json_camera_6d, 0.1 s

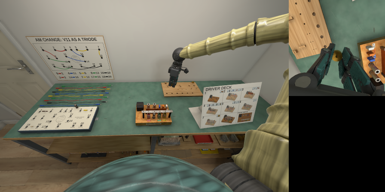R 225 -98 801, 1 70 71, -51 62 -60, 21. Base. Camera 680, 0 -71 -71
{"arm": {"position": [0.225, -0.098, 0.801], "rotation": [0.862, 0.354, -0.363, -0.507, 0.618, -0.601], "gripper": 0.021}, "base": [0.000, 0.000, 0.000]}

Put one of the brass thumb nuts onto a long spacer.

{"arm": {"position": [0.184, -0.078, 0.767], "rotation": [0.931, 0.257, -0.260, -0.366, 0.658, -0.658], "gripper": 0.000}, "base": [0.000, 0.000, 0.000]}
